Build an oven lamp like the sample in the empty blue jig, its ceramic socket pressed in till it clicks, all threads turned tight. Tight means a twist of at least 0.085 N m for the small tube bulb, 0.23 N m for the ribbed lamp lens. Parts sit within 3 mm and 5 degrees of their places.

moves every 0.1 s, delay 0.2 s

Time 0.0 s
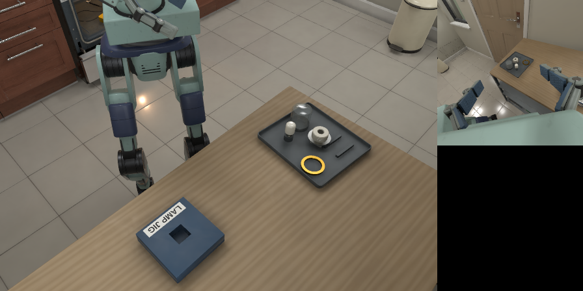C548 R481602430585552492497489401138e441507499

hold
B501500504
B504499514
B508498528
B511496542
B514496554
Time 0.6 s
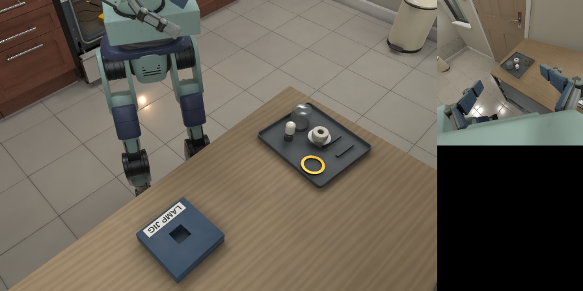C548 R484602430585552495501489401138e442507497

B517495563
B519495569
B520495572
B520495574
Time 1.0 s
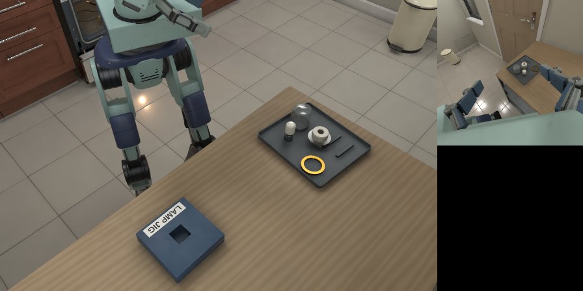C548 R496602432585552508516489402138e443507493

B519495571
B518496566
B516496559
B513496549
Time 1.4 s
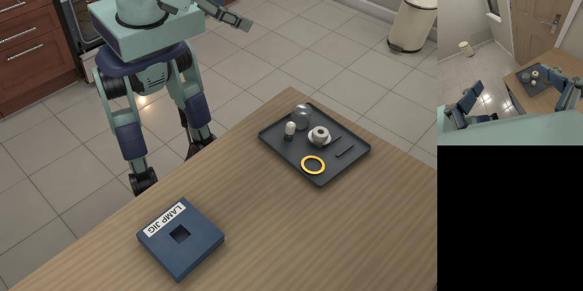C548 R514602437580552528539489409138e449507483

B510497537
B506498523
B502500510
hold
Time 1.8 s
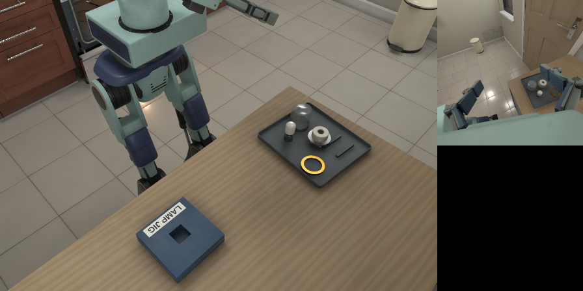C548 R522602441577552537549489414138e452507480

hold
hold
hold
R500501500
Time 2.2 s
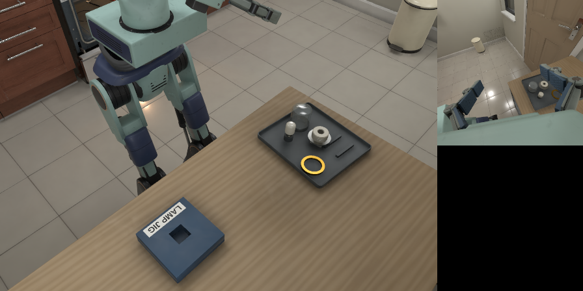C548 R523602442576552538550489414138e452507479

R499507501498498502500
R497518501494495506500
R496530500489491509500
R493541498485487512500
R490549495480483514500
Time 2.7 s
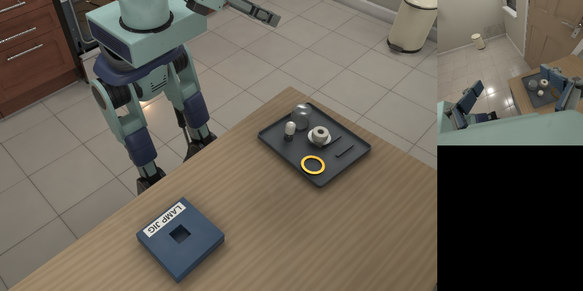C548 R522605442573557538553488416138e453507478

R488552490475479515500
R488552484471474515500
R492549476468470513500e518504487
R499543469466465511500e523504489
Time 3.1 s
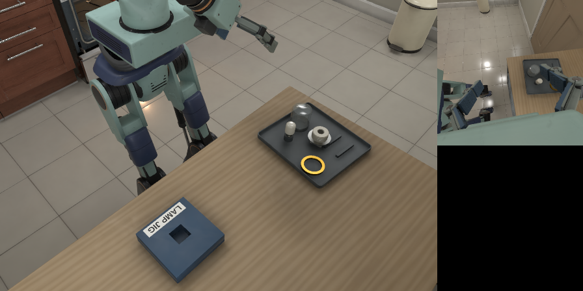C548 R518626440551579534575478438138e456508472

R511535466465462509500
R524525465464461506500
R536516469465460502500
R546508478469461499500
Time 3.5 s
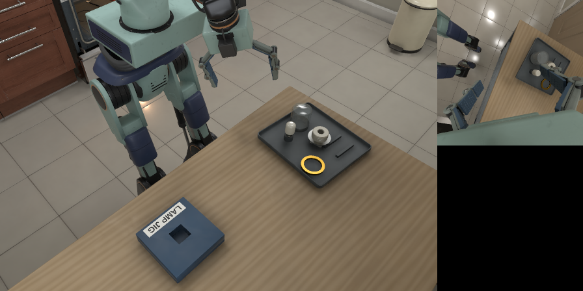C548 R518645428525596509597475496138e465510466

R552503487473464497500
R553499496476467496500
R547496504481472495500
R539495508486478495500
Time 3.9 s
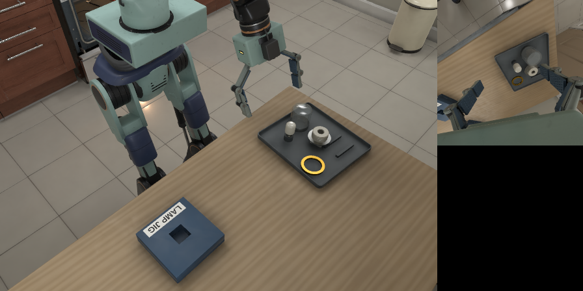C548 R540650418532592478576489564138e478514464

R526496507491485496500
R514498505495492497500
hold
R500500501
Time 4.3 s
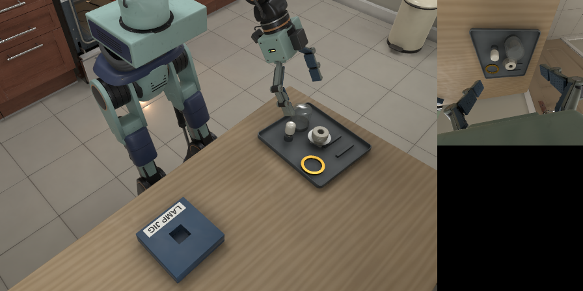C548 R554648420544586473554499584138e482515465

hold
hold
R501503499500502500460
R503505498500504501460
R506509496500508501460
